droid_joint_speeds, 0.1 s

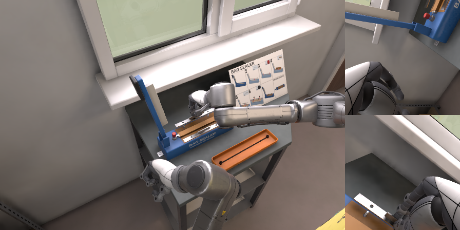R joints 37 35 -56 105 11 -78 70, 658 -141 823, 8 0 -100, 100 -5 8, 0, tips 17 44 134, 25 58 136, 7 58 135, -11 47 60. L joints 9 12 -50 126 -41 -111 19, 450 171 872, 10 57 -82, -100 7 -7, 9, tips 17 -33 122, 19 -69 123, 6 -47 80, -11 -44 71. Torso joints 731. Base. Camera 152 238 1506, 60 -32 -73, -52 -85 -5

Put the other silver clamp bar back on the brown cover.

[-0.03, 0.02, 0.00, 0.03, -0.02, 0.00, 0.01, 1.00, 0.000, 0.000, 0.000, 0.000, 0.000, 0.000, 0.000, 0.000, 0.000, 0.000, 0.000, 0.000, 0.00, 0.00, 0.00, 0.00, 0.00, 0.00, 0.00, 0.92, 0.000, 0.000, 0.000, 0.000, 0.000, 0.000, 0.000, 0.000, 0.000, 0.000, 0.000, 0.000, 0.000, 0.000, 0.000, 0.00]
